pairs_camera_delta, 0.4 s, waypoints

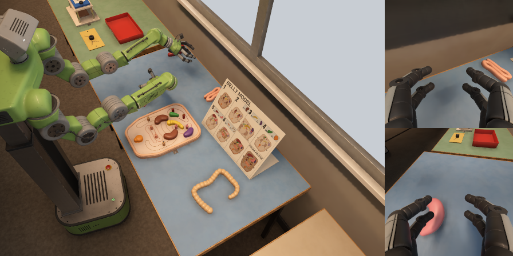R -258 -245 1731, -54 -4 84, 71 -56 43, 63, tips 18 -40 147, 18 39 147, -18 40 147, -18 -39 147. L -8 -445 1819, 81 29 51, 9 79 -60, 66, tips 18 41 147, 18 -41 147, -18 -38 147, -18 37 147. Base. Camera 1316, 0 -61 -79

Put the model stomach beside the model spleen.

R: position x=+0 y=+0 z=+1 rotation rx=-0.1 ry=+0.0 rz=+0.0 grip=-1 thumb thumb_x=+0 thumb_y=+0 thumb_z=+0 index index_x=+0 index_y=+0 index_z=+0 middle middle_x=+0 middle_y=+0 middle_z=+0 ring ring_x=+0 ring_y=+0 ring_z=+0 | L: position x=+1 y=+0 z=+1 rotation rx=-0.1 ry=+0.0 rz=+0.0 grip=-1 index index_x=+0 index_y=+0 index_z=+0 middle middle_x=+0 middle_y=+0 middle_z=+0 ring ring_x=+0 ring_y=+0 ring_z=+0 | base forward=+13 left=-95 turn_left=+10.1
